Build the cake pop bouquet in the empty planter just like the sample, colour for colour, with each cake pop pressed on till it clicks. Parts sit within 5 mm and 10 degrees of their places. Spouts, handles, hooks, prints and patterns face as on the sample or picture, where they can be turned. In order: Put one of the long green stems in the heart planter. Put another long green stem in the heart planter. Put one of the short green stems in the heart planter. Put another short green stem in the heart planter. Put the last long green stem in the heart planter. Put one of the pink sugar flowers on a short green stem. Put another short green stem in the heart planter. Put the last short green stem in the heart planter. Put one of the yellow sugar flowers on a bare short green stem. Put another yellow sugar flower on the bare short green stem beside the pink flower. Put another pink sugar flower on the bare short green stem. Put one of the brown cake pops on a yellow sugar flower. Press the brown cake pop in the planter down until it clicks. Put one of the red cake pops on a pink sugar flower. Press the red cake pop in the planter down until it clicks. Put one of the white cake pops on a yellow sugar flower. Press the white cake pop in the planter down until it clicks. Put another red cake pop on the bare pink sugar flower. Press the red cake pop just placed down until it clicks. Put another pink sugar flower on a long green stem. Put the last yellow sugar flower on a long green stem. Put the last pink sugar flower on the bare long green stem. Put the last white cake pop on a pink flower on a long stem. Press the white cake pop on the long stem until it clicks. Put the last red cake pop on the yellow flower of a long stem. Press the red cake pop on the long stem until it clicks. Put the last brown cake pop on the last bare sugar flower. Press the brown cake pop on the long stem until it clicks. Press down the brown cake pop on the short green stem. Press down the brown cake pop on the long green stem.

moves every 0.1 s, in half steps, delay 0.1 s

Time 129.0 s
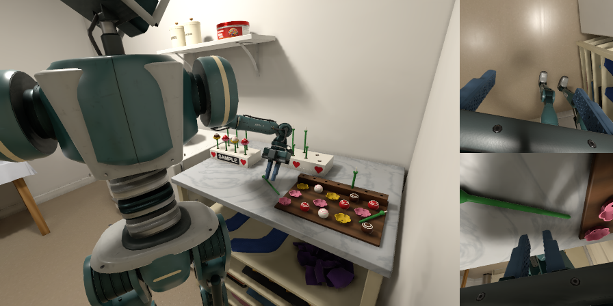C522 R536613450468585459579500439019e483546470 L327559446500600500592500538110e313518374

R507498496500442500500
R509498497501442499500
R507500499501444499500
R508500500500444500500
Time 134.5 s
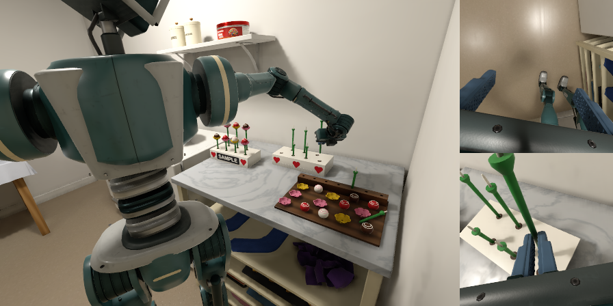C522 R604591488500561579600501499007e544515460 L328559446500600500592500538110e313518374

R499504501500500500500
hold
hold
R501502507503500500500
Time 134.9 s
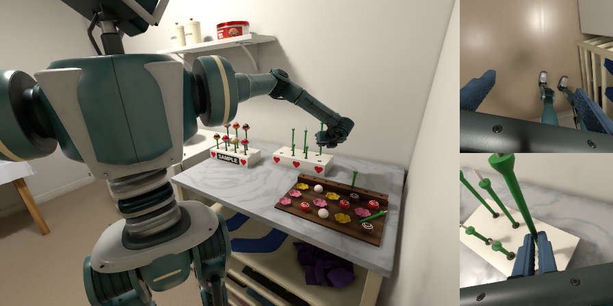C522 R604593489500561579600501499007e544516460 L327559446500600500592500538110e313518374

R500504514506500500500
R501506524510502499500
R499506531513502499500
R501506527510500499500
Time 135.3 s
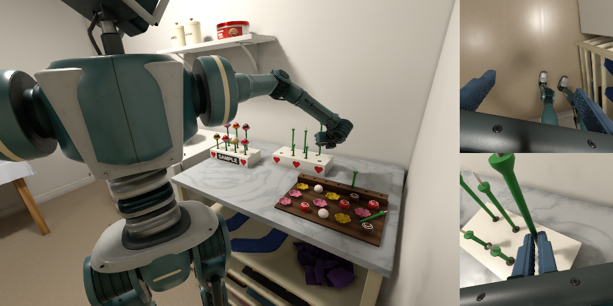C522 R604594492500557582600501499007e545517459 L328559446500600500592500538110e313518374

R501504518507500499500
hold
hold
hold
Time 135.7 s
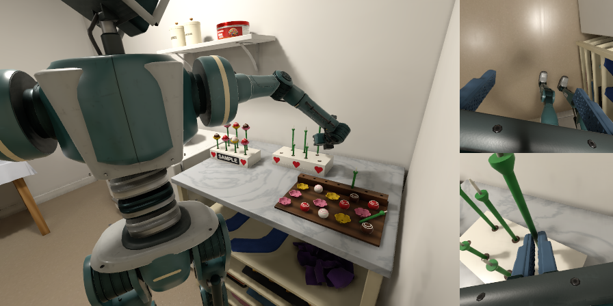C522 R604594496501552585600501499007e546518458 L328559446500600500592500538110e313518374

R500502500
R500506500
R500510500
R500510500
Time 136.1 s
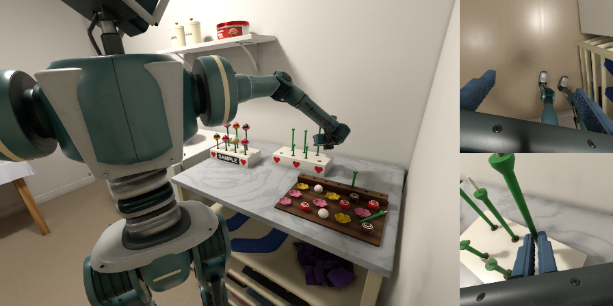C522 R604595496501552585600501499007e546518458 L328559446500600500592500538110e313518374

R500510500e507500493
R500510500
R500510500
R500512500
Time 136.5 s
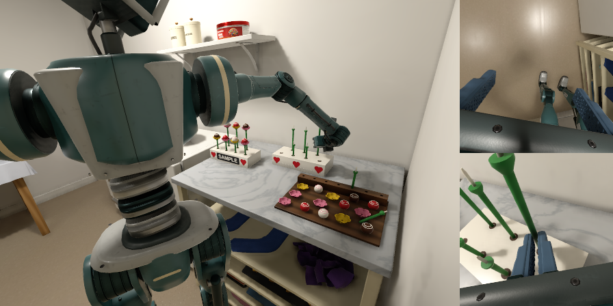C522 R604597496501552585600501499007e548519456 L328559446500600500592500538110e313518374

R500512500
R500510500
R500510500
R500512500
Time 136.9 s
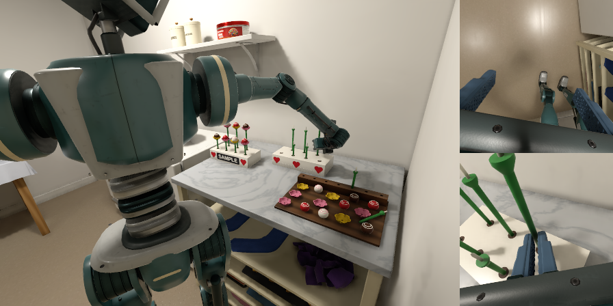C522 R604600496501552585600501499007e548520456 L328559446500600500592500538110e313518374

R500512500
R500510500
R500510500
R500510500e490524507
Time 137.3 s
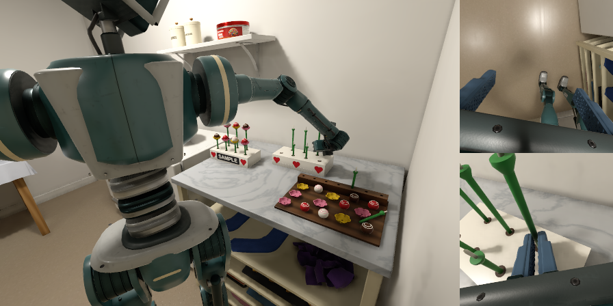C522 R604602496501552585600501499007e549522455 L328559446500600500592500538110e313518374

R500512500e481536512
R500512500e480532511
R500510500e484526507
R500512500e489524503
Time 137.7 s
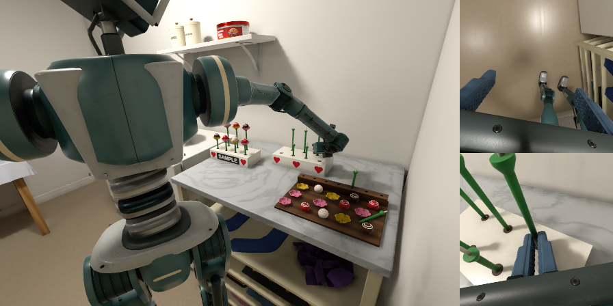C522 R604605496501553585600501499007e546528456 L327559446500600500592500538110e313518374

R500512500e490524501
R500510500e490524501
R500500500e503494500
hold
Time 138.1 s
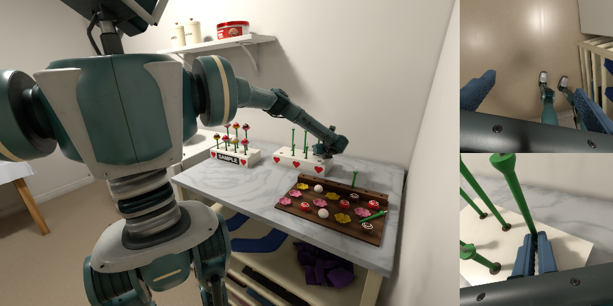C522 R604606496501552586600500499007e544533457 L327559446500600501592500538110e313518374

hold
hold
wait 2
R500500500500500500513
hold
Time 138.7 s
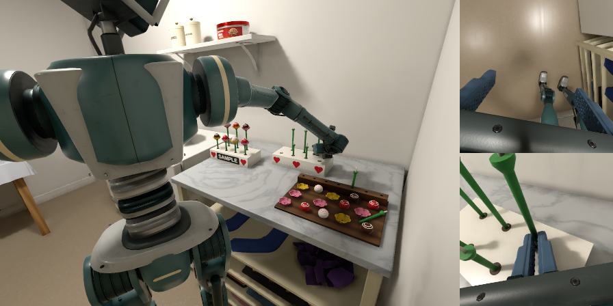C522 R604606496501552585600501499007e545531457 L327559446500600500592500538110e313518374

hold
hold
hold
hold
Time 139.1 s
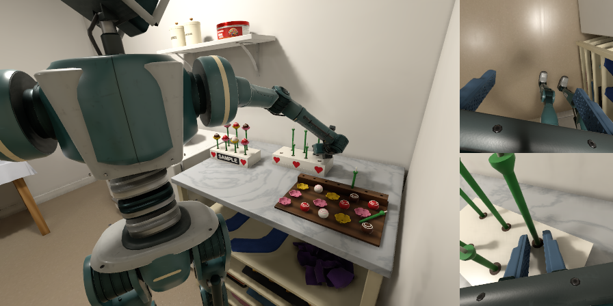C522 R604606496501552585600501499020e545531457 L328559446500600500592500538110e313518374

hold
R499496490
R499490476500500500536e491502505
R498482455e496496504
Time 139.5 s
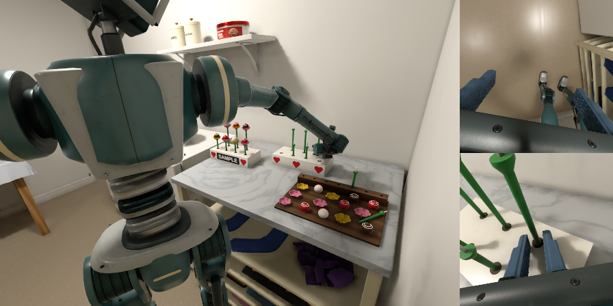C522 R604606495501552585600501499020e545531457 L328559446500600500592500538110e313518374

R493478435497504500500
R481484410493514501500
R467494396490522501500
R462500390487528501500
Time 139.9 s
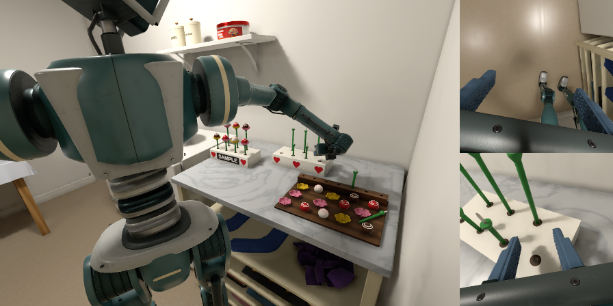C522 R602602481505555583600501493051e543529459 L328559446500600500592500538110e313518374

R460504389486532503500e484488515
R467506387483540505500e488488511
R478508391480548508500e490486510
R492508405479550509500e490484510
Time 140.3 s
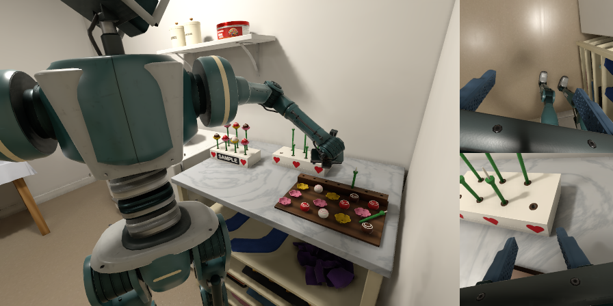C522 R594602456524564573595501468056e539526463 L328559446500600500592500538110e313518374

R506510422478552512500
R514510434480554517500 L500500500
R517510442481554518500
R518508447483554517500
